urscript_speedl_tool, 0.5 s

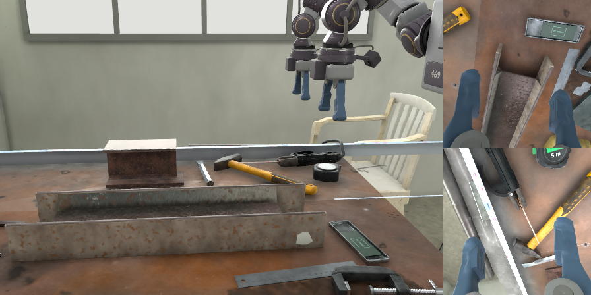R 220 203 1125, 0 100 0, 9 0 -100, 72. L 218 177 794, 0 100 0, 9 0 -100, 72. Base. Camera 423, 0 31 95, 100 0 0

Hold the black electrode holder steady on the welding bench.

speedl(in_tool([0.000, 0.000, 0.000, 0.00, 0.00, 0.00]), a=5) # right
rq_move(0) # right
speedl(in_tool([0.000, 0.000, 0.000, 0.00, 0.00, 0.00]), a=5) # left
rq_move(0) # left
set_base([0.033, -0.007, -0.235])
